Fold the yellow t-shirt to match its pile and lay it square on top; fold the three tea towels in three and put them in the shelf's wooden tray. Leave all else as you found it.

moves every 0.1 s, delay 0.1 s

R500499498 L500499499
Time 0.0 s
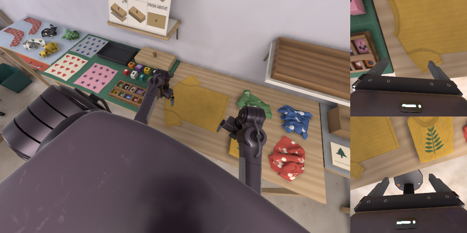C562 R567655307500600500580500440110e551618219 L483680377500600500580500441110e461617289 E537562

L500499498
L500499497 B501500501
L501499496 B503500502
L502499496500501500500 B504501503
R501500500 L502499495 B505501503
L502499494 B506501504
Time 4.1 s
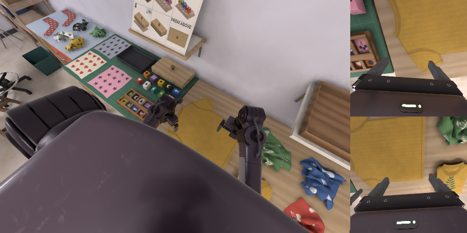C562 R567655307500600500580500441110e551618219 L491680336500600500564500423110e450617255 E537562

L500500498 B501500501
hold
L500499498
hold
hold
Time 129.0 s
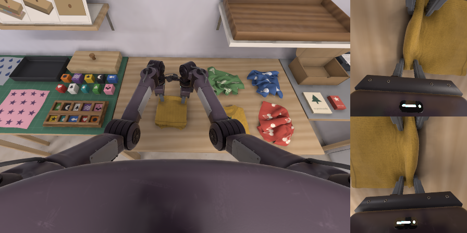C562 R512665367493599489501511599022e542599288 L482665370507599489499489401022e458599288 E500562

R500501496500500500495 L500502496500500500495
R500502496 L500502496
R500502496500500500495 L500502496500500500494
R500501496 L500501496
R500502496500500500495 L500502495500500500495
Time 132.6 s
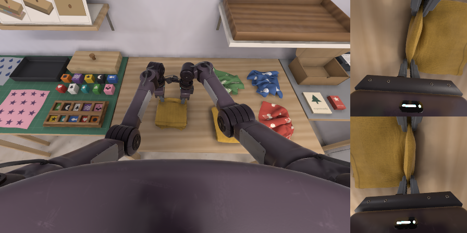C562 R511665364493599491501509600008e548590298 L482665367507599490499490401007e458602284 E500562

Re501482513
Re499482512
R501503496e497483510
R501503496499500500500e495483509
Re493484508
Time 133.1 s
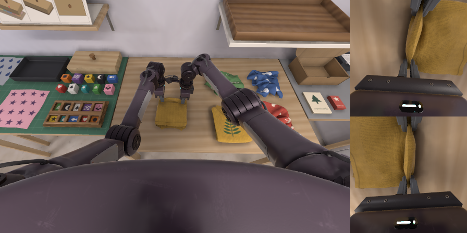C562 R511665364493599490501510600008e549581304 L482665367507599490499490401007e458602284 E500562

Re492486506
Re491487505
Re489487504
Re489489503
Re488491502
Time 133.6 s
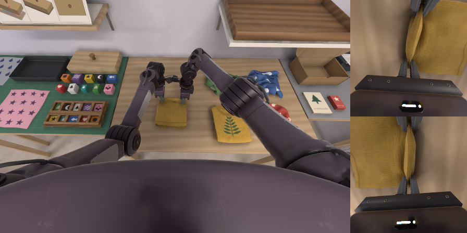C562 R511664364493599490501510599008e546574307 L482664367507599490499490401007e458602284 E500562

Re488492501
hold
R501502496e495496499
R501499496501500500500e508499502 L500499498501500500500
R501495496503500500500e526504502 L500495497503500500500
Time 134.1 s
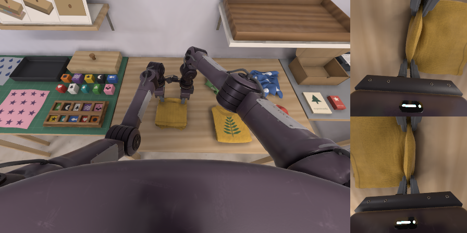C562 R511665365493599490501510599008e544570308 L482665367507599490499490401007e458602284 E500562

R501492495504500500500e531505501 L500491497504500500500
R501488495505500500500 L500487497505500500500
R501484495506500500500 L500484497506500500500
R500482496506500500500 L499483496506500500500
R500481497506500500500 L499482496506500500500
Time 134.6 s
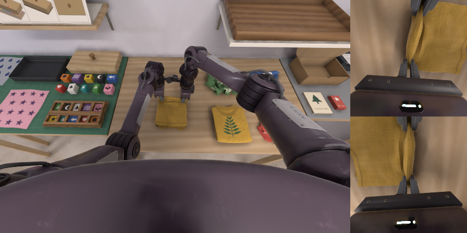C562 R512659363493600498501502600008e560572308 L482659366507600498499498400007e458606278 E500562

R500480497507500500500e519495499 L500480496507500500500
R500478496508500500500e521490500 L500478496508500500500
R500476494509500500500e521486501 L500477494508500500500
R500474492510500500500e522483501 L500475491509500500500
R500472491510500500500e520479501 L500472488510500500500
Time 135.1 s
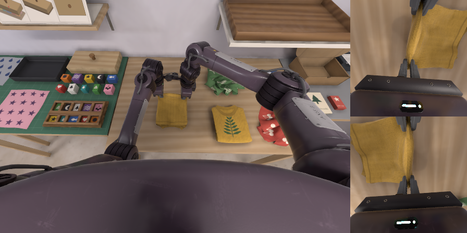C562 R512648361493599512501488599008e573569308 L482648364507599512499512401007e456611271 E500562

R500471489510500500500e518475501 L499471487510500500500
R499470489510500500500e516473501 L499471487510500500500
R500470489510500500500e513473501 L499471487511500500500e485506488
R500470489510500500500e510474500 L500470488511500500500e484505491
R500471490509500500500e507474500 L499471489509500500500e487503494
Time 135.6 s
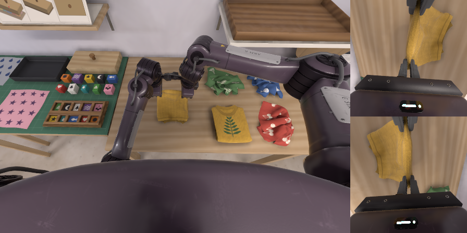C562 R512632357493595531501469595008e584555308 L482632358507595531499531405007e450615261 E500562

R500472492509499499500e505476500 L499472491508500500500
R500472493508500499500e501474499 L500473491508500500500
R500473492507500500500e500473500 L500473492508500500500
R499473493507500500500e501474498 L499473492507500500500
R499475493507500500500e498474498 L500474493507500499500
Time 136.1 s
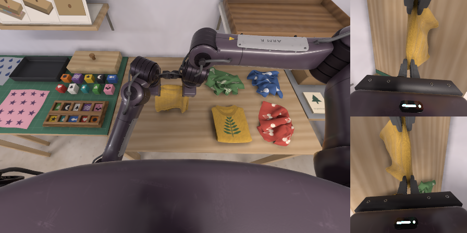C562 R512617352493588546500454589008e587540307 L482617353507588546499546411007e443616259 E500562

R500476494507500500500e497473497 L500476493507500500500
R500478494506500500500e497474496 L500478493506500500500
R499479495506500500500e496475496 L499479495506500500500
R500481495506500500500e495476495 L500481495506500500500
R500483496505500500500e495480495 L500483495505500500500
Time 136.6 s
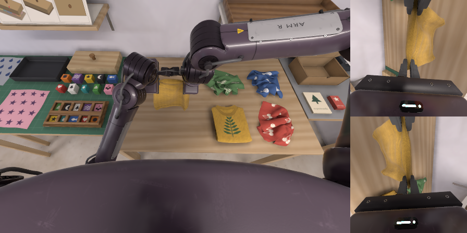C562 R512604350493582557501443582008e586525306 L482604350507582557499557418007e438616260 E500562

R500485496504500500500e497484495 L500486496504500500500
R500490497 L500491498
L500497499501500500500
L500499499
hold
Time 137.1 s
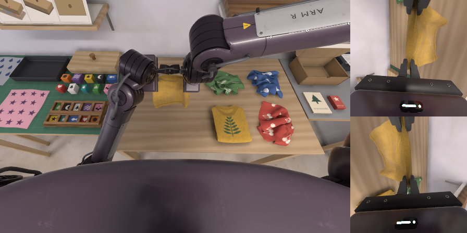C562 R512598348493579561501439579008e585518304 L482598349507579561499562421007e436615262 E500562

hold
hold
R499499498501500500500
hold
hold
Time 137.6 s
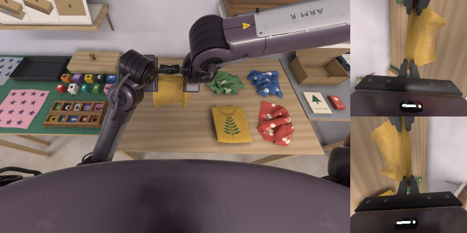C562 R511598348493579561501438579008e585518303 L482598349507579561499562421007e436615262 E500562

hold
hold
hold
hold
hold
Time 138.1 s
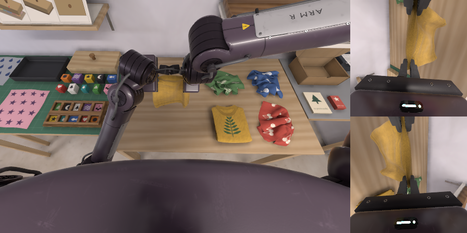C562 R511598348493579562501438579008e585518304 L482598349507579561499561421007e436615262 E500562

hold
hold
hold
B499498500
B498492500
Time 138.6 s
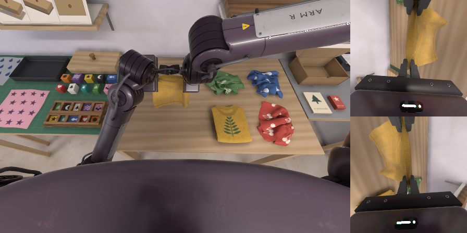C562 R511598348493579562501438579008e585518304 L482598349507579561499561421007e436615262 E500562

B495481500
B492471500
B489461500
R505499497 B487454500
B485447500
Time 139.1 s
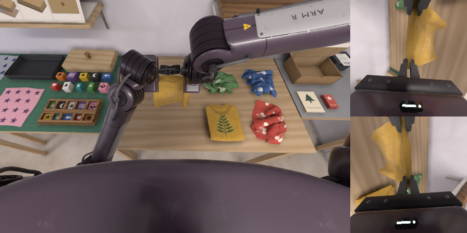C562 R512598348493579561501438579008e587518303 L483598348508579561499561421007e437615262 E500562

B484443500
B483441500
B483440500
B483441500
B484443500
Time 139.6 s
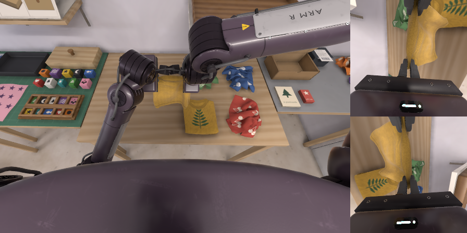C562 R511598348493579562501438579008e585518304 L482598349507579561499561421007e436615262 E500562

B485448500
B487454500
B489461500
B492470501
B495480501
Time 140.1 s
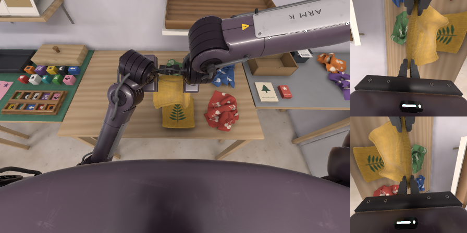C562 R511598348493578562501438579008e583518304 L481598349507579561499562421007e435615262 E500562

B497490500
hold
hold
hold
hold
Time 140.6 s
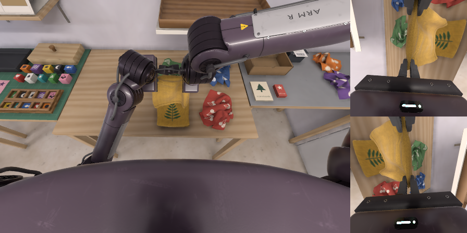C562 R511598348493579561501438579008e584518304 L481598349507579561500561421007e436615262 E500562

hold
hold
hold
hold
hold
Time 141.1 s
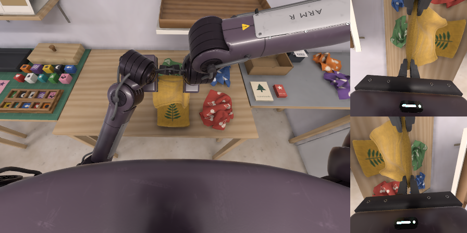C562 R511598348493579562501438579008e584518304 L482598349507579561499562421007e436615262 E500562

hold
hold
hold
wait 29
R500499500 L500499500
R500499507501500500500 L500499507501500500500
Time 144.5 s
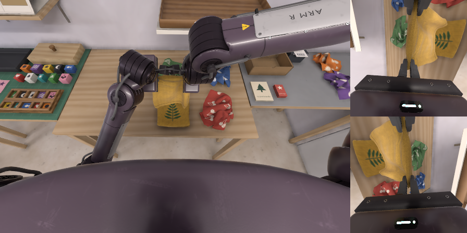C562 R511598348493579562501438579008e585518304 L482598349507579561499561421007e436615262 E500562

R501499515502500500500 L500499514502500500500
R503500521503500500500 L501500520503500500500
R503500524503500500500 L501499523503500500500
R503499525503500500500 L501499524503500500500
R502499525504500500500 L500499525504500500500
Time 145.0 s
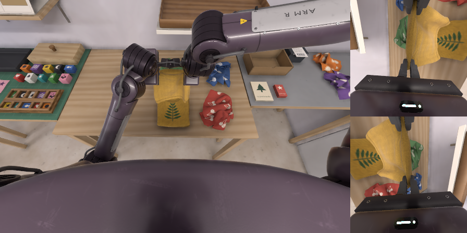C562 R512598359493576564501436577008e586520304 L482598359507577564499564423007e438614266 E500562

R502499525504500500500e498503502 L500499524504500500500
R502498525504500500500e497502502 L500499524504500500500
R502498524504500500500e498504502 L501499523504500500500
R501500522503500500500e499505502 L501500522504500500500
R501503519503500500500e497505503 L501503519503500500500
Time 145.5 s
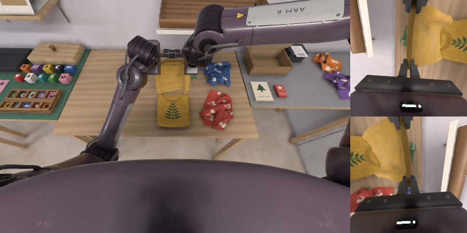C562 R513598373493572569501431572008e585521305 L482598373507572569499569428007e439611272 E500562

R501507517 L500506517502500500500
R501509515502500500500 L500509515502500500500
R501509513502500500500 L500509513502500500500
R501509510502500500500 L500509509502500500500
R501508506 L500508506
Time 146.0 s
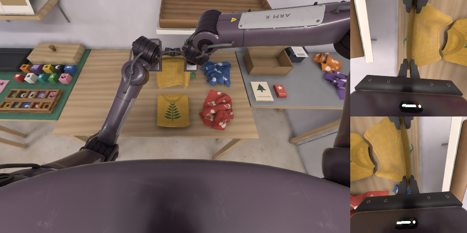C562 R514603382493570571500429570008e583525306 L483603382507570571499571430007e439610275 E500562

R500507499 L500508499
R500507492501500500500 L500507493
R500507488 L499508489
R500508487 L499508487
R500510487 L499510486
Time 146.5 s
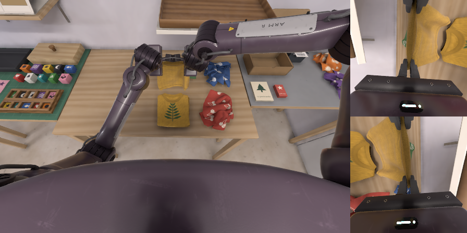C562 R514608380493569572500428569008e583528307 L483608380507569572499572430007e436611273 E500562

R500512486 L499511486
R500512485 L500512486
R500512484e499503501 L500513484
R500513483 L499513483
R499513482 L500514482
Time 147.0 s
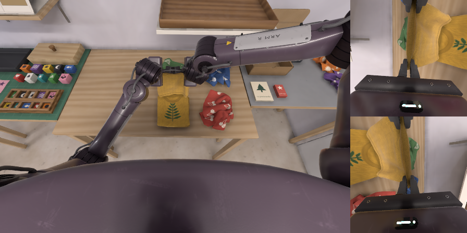C562 R514615373493569572500428569008e584530307 L483615372507570572499572430007e430612267 E500562

R500515482 L500515482501500500500
R501515482 L500515482
R500515481501500500500 L499516481
R500514482 L500514482
R500508488 L500509488
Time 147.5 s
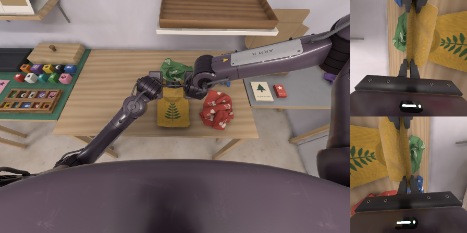C562 R514624363493569572500428569008e584535308 L483624363507569572499572431007e420612261 E500562

hold
R501500499
hold
hold
hold
hold
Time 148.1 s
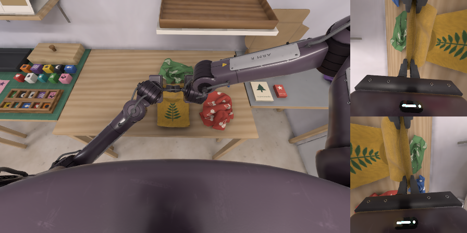C562 R514625362493569572500428569008e584536308 L483625361507569572499572431007e417611260 E500562

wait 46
R500506491e496500501 L500506491501499500500
R500513482501500500500 L501513483
R500515479 L500516480501500500500
R501515480 L500515479e486494495
R501516480501500500500 L501515479501500500500
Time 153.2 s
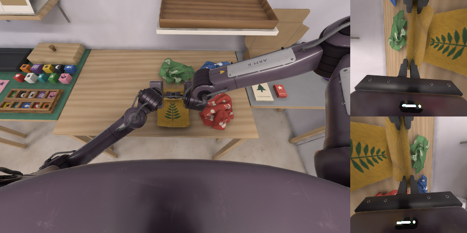C562 R514630356493568573500427568008e583538309 L483630356507568573500573431007e411608259 E500562

R501516479 L501516480501500500500
R500516479501500500500 L500516480502500500500
R500515479502500500500 L500516479
R501514480e494511501 L500515480501500500500
R501514481502500500500e492510502 L501514480501500500500
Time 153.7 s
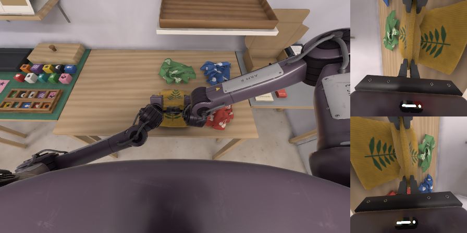C562 R514639345493567574500426567008e582545310 L483639345507567574500574433007e403603260 E500562

R500513482e492511502 L501512482502500500500
R500511483501500500500e494511501 L500511484
R501509486e496508501 L500510486501500501500
R501508487501500500500e495507500 L501508487
R501507489502500500500e495507500 L501507489501500500500
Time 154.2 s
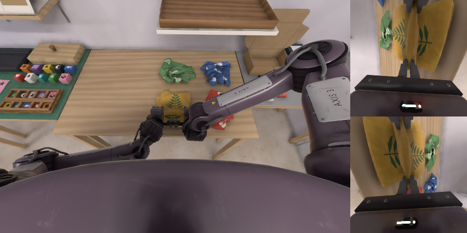C562 R514646336493566575500425566008e579551311 L483646336507565575500576435007e401601262 E500562

R501506490e495506500 L500506490
R501505492e496504500 L500506491501500500500
R500504493e496504499 L501504493
R500502495e497502499 L501502495
R500500498501500500500
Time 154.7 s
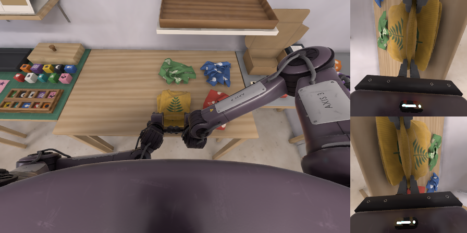C562 R515649332493564576500424565008e577555311 L484649332508564576500576436007e402602261 E500562

hold
hold
hold
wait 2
R501499500
hold
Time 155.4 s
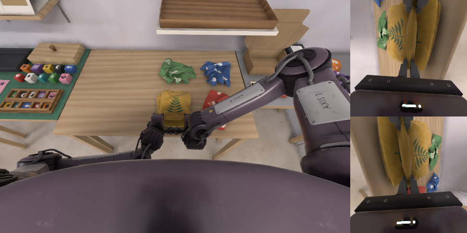C562 R515650332493564577500423564008e576555311 L484650331507564576500576435007e402602261 E500562

hold
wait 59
R500499498 L499499497
R499499497 L499499496
R499500497 L499500495
R498500497 L498500494
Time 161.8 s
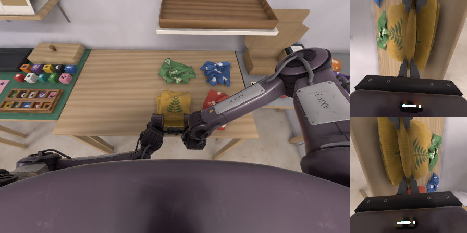C562 R514650331493564577500423564008e577555311 L483650331508564576500576436007e402602261 E500562

R498500497 L498500494
R499500497 L499501494
R499500496 L499501494
R499501496 L499501495
R499502496500499500500 L499501495501498501500
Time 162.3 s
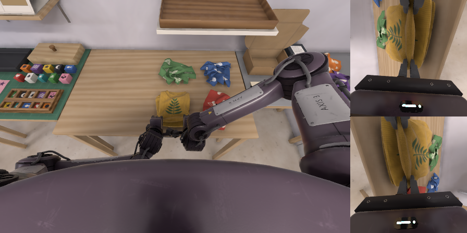C562 R513650330493564577500423564008e577558310 L483650328508564576500576436007e401602260 E500562

R500502497500498500500 L499502495501497501500
R500502497500497500500 L500502496500497500500
R500502497500497500500 L500502497500497500500
R500502497501498500500 L499503497500497500500
R500502498501498500500 L500502497500498500500
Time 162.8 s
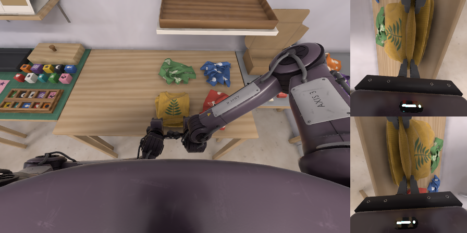C562 R513652329489564576498423564008e572553312 L482652326504564577503577436007e404604260 E500562

R500501499 L500501498
hold
hold
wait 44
R500499499500500500506 L500499499500499500506
hold
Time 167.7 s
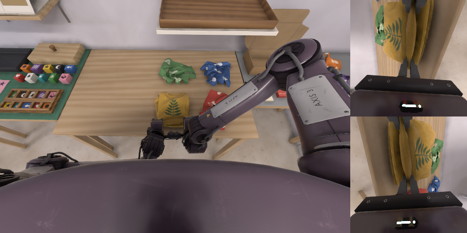C562 R513653329488564576497423564008e570552313 L482653326503564577503577436007e405605260 E500562

L500499499500500500500
hold
R500499499500500500497
hold
R501499499500500500496
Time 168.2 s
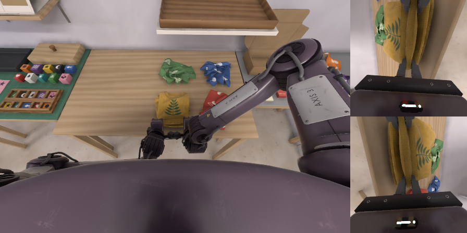C562 R513652329488564576497423564014e570552313 L482652326503564577504577436013e406605260 E500562

hold
R500499499500500500509 L501499499500500500507
hold
hold
hold
